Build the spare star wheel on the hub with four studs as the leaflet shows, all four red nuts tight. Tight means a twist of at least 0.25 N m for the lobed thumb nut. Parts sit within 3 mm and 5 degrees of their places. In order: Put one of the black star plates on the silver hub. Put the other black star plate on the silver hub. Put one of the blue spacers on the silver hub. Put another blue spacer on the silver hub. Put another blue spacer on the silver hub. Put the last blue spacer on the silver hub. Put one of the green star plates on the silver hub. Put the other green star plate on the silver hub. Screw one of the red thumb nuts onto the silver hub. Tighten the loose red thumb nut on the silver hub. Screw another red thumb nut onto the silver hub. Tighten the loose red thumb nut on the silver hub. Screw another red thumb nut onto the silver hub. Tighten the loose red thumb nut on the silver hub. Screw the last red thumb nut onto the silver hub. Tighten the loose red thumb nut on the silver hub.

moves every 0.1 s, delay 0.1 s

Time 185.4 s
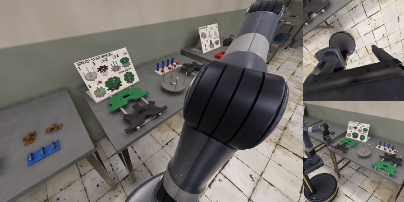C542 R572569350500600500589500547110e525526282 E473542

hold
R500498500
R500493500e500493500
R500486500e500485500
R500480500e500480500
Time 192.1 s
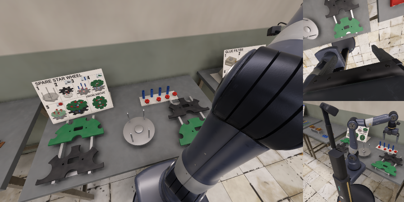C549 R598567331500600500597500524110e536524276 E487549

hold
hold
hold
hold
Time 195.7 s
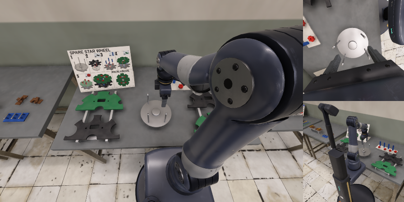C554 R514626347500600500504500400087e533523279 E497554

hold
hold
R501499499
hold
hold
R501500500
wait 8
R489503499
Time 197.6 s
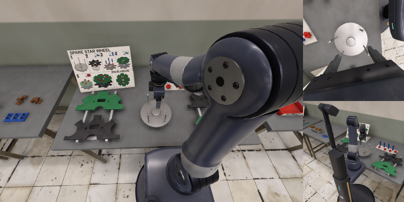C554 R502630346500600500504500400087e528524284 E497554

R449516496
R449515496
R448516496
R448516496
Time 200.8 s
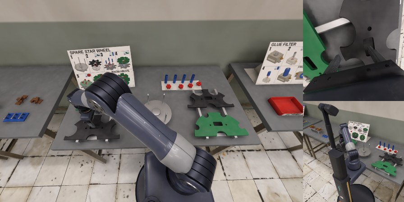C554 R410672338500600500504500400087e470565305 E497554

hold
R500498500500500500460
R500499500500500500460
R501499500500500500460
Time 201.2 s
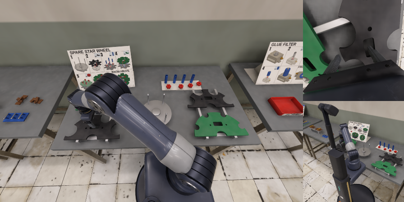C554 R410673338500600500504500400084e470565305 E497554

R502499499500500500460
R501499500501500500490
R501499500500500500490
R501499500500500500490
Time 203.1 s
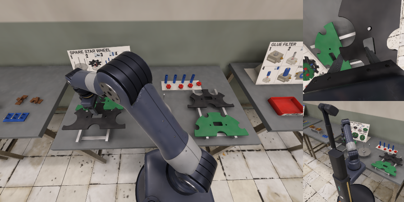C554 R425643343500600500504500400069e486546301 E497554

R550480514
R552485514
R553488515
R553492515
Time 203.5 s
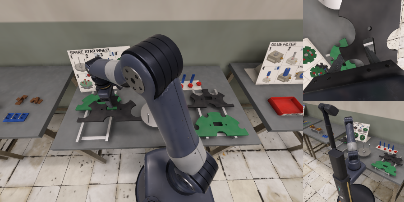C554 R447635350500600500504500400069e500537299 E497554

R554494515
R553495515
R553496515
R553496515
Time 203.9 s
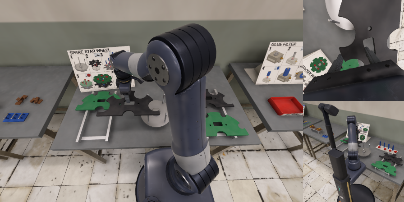C554 R470633357500600500504500400069e512532298 E497554

R553496515
R553497515
R552498515
R544502512
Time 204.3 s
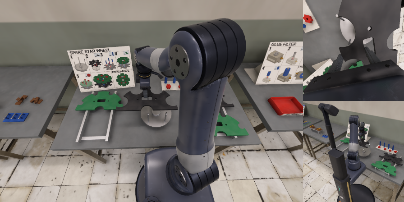C554 R496632365499600500504500400069e524529298 E497554

R534505510
R520505506
R508504502
hold
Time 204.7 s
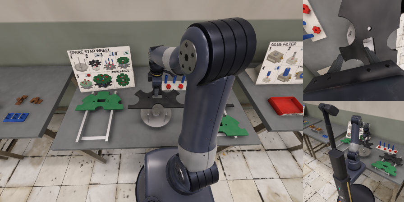C554 R505634368500600500504500400069e526529300 E497554

R501500499
hold
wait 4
R499500508
R498502517
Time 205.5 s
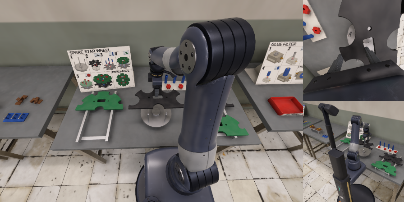C554 R505634369500600500504500400069e526530302 E497554

R498503523
R497503523
R497505520
R498506515
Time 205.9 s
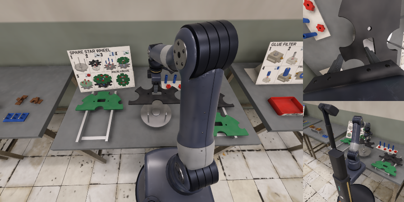C554 R504636378500600500504500400069e524535310 E497554

R500507508
R501508502
R501509499
R500508499
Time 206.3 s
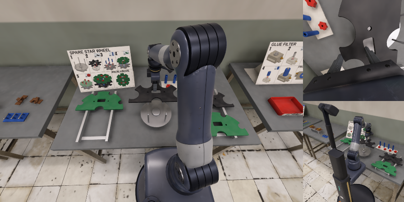C554 R503640382500600500504500400069e523537313 E497554

R500508499
R501507499
R501504499
hold
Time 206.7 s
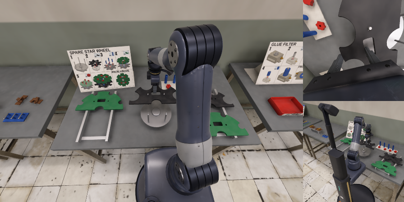C554 R503644382500600500504500400069e523538315 E497554

hold
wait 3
R501498498
hold
hold
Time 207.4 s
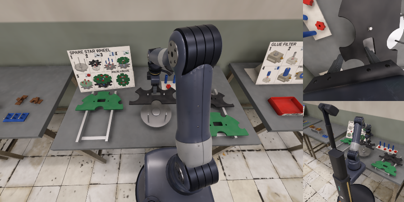C554 R503644382500600500504500400069e523538315 E497554

hold
R501508499
R501519499
R501529498
R501533498
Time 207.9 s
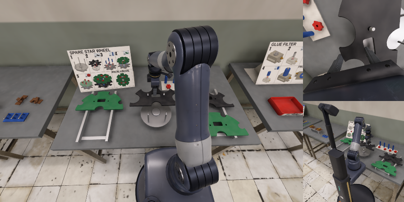C554 R503650382500600500504500400069e522539317 E497554

R501535498
R501531498
R501523498
R500514498
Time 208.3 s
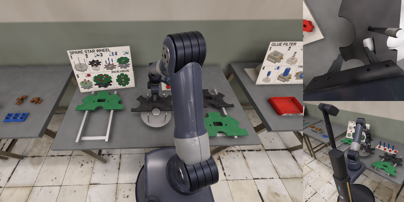C554 R503665382500600500504500400069e520545324 E497554

R500506498
hold
hold
R501499498500500500514
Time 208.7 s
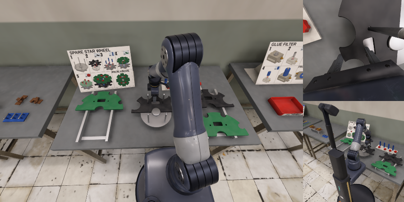C554 R503668382500600500504500400069e520547326 E497554

hold
hold
hold
hold
hold
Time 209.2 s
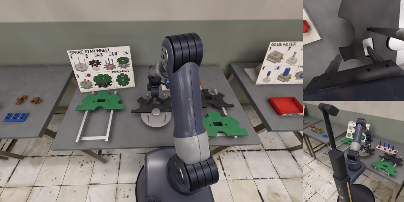C554 R503668381500600500504500400083e520547326 E497554

R501489499
R501477499
R501464499
R501454500
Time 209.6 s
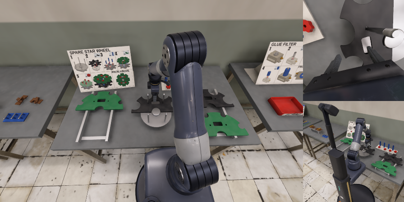C554 R503661381500600500504500400083e520545324 E497554

R506449501
R513451501
R525456503
R536465504499500500504
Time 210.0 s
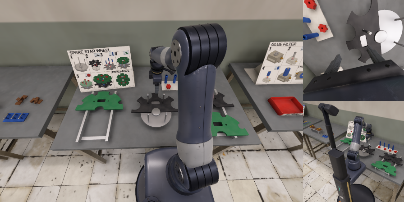C554 R507640382500600501504501400083e524537314 E497554

R546478505
R551491506500500500500
R553501506
R552507506
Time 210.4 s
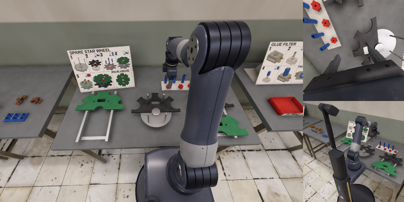C554 R527632385499600500504500400087e532534310 E497554

R553513506
R550516505
R549518505
R549519505
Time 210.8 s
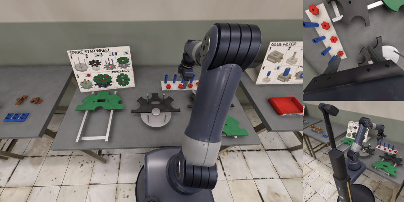C554 R553639388499600500504500400087e544538316 E497554

R549519506
R550519506
R549519505
R548519505
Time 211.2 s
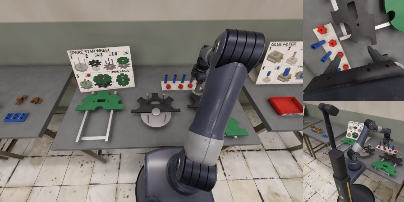C554 R572647391499600500504500400087e552543321 E497554

R549521505
R546521505
R538521504
R528519503
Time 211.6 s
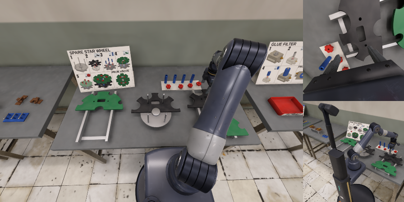C554 R592656394499600500504500400087e563552327 E497554

R515512501
R505506500
hold
R500500499
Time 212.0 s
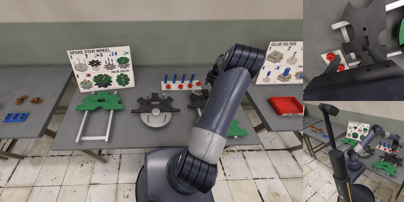C554 R598661395500600500504500400087e568557330 E497554

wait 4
R499499499
R498499499
hold
hold
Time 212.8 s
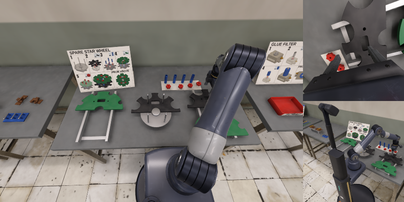C554 R598661395500600500504500400087e568557330 E497554

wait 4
R500507501
R500515501
R499519501
R499519501
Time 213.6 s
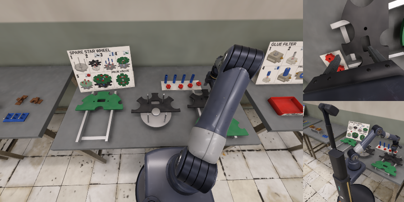C554 R598666395500600500504500400087e569560332 E497554

R500517500
R500513499
R500506499
hold
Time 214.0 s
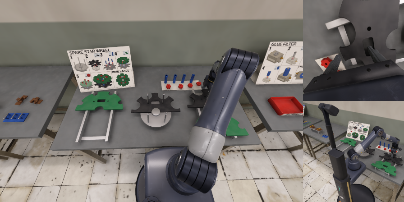C554 R598673396500600500504500400087e569563334 E497554

hold
R499499499500500500460
R499499499500500500460
R500499499500500500460
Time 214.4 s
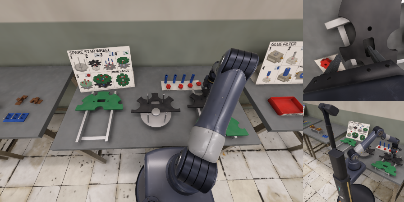C554 R597673396500600500504500400076e569563334 E497554

R500499499500500500460
R500499499500500500460
R500499499500500500490
R500499499500500500490
R500499499500500500490
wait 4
R499489499500499500500
R496478497500496500500
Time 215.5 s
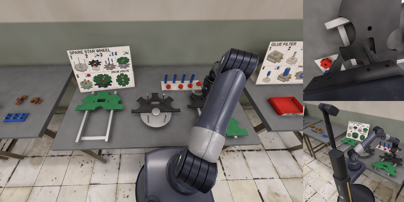C554 R598673396500600500504500400069e569563334 E497554

R487469491500488500500
R478466484500479500500
R473468481500474500500
R471473480499471500500
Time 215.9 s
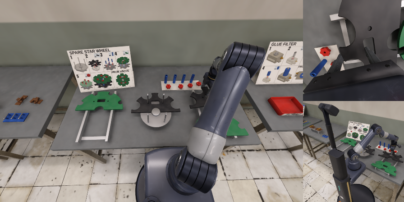C554 R591660391500600501527501404069e563550326 E497554

R469478479499470500500
R469480478499470500500
R470482479499471500500
R470484479499471500500
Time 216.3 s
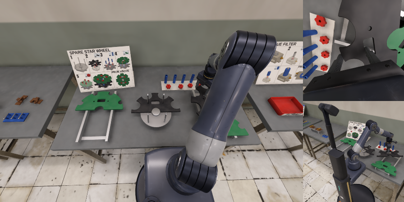C554 R579652383500600501563501422069e556542319 E497554

R469485479499470500500
R470486479499471500500
R471487479500471500500
R471487479500471500500
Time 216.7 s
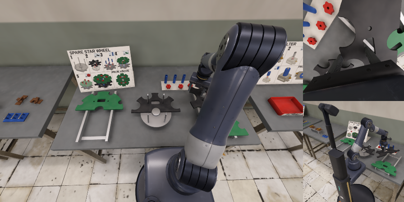C554 R566645374500600500591500458069e549535310 E497554

R470487479500470500500
R470488479499470500500
R470489479499471500500
R470489480500471500500
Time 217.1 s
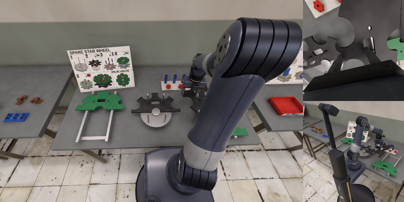C554 R553640365499600500600501503069e542529300 E497554

R471489480500471500500
R471489480500471499500
R471490479500471499500
R471490479500471500500
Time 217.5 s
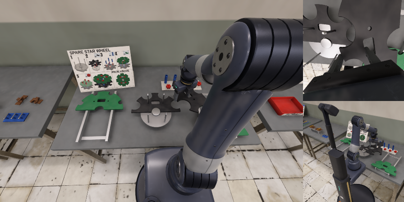C554 R539636356500600500588500547069e537525290 E497554

R471491480500472501500
R471491480500472500500
R470492480500470500500
R471493480500471500500
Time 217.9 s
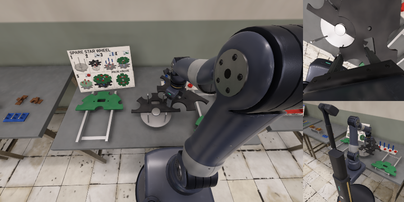C554 R525632346500600500554500584069e535523278 E497554

R471495480500471500500
R471498481500472500500
R474503483500474501500
R478508485500479501500
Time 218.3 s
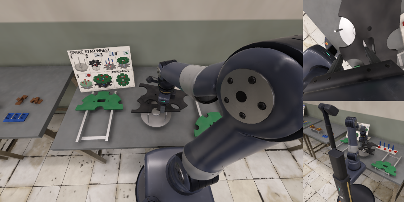C554 R512631337501600500512500599069e534522273 E497554

R488508491501488501500
R496506497
R500502500500500500500
hold
